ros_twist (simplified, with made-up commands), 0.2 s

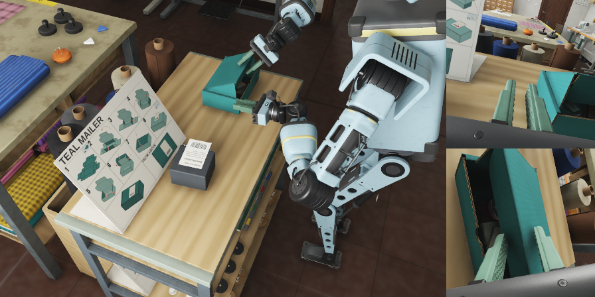R 497 -19 952, 63 39 -67, 73 0 68, 36. L 447 185 948, 99 -3 -14, -3 -100 -1, 15. Base. Camera 100 1165 1895, 25 -61 -75, -93 -38 0

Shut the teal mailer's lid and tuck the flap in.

right_twist: {linear: {x: -0.027, y: 0.002, z: -0.042}, angular: {x: 0.02, y: 0.16, z: -0.04}}
right_gripper: {position: 0.046}
left_twist: {linear: {x: 0.000, y: 0.000, z: 0.000}, angular: {x: 0.00, y: 0.00, z: 0.00}}
left_gripper: {position: 0.015}
cmd_vel: {linear: {x: 0.000, y: 0.000}, angular: {z: 0.00}}
